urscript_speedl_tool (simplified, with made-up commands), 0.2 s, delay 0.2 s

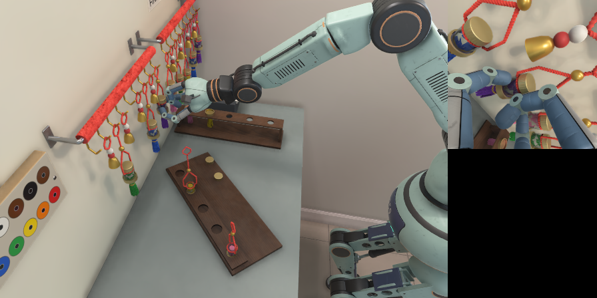R -173 522 737, -94 32 14, -5 -53 85, 33, tips 0 -25 137, -18 -11 95, -24 14 147. Base. Camera 1564, 0 69 72, 100 0 0

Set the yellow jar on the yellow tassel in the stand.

speedl(in_tool([-0.050, -0.015, -0.143, -0.03, -0.03, 0.01]), a=5)
rq_move(195)
set_thumb([0.000, 0.000, 0.000])
set_index([0.000, 0.000, 0.000])
set_middle([0.000, 0.000, 0.000])
set_base([0.000, 0.000, 0.00])
